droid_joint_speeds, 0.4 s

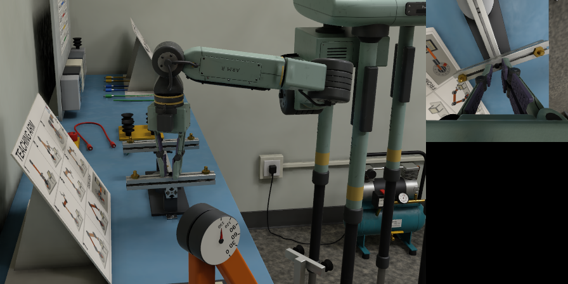R joints -88 108 82 92 72 97 103, 628 333 964, 0 0 -100, -94 33 0, 18. Torso joints 618. Base. Camera 740 1611 1452, -15 -94 -32, -99 16 1

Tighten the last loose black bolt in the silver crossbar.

[-0.05, 0.14, 0.11, 0.03, -0.14, -0.12, -2.14, 0.85, 0.001, 0.000, 0.000, 0.000]
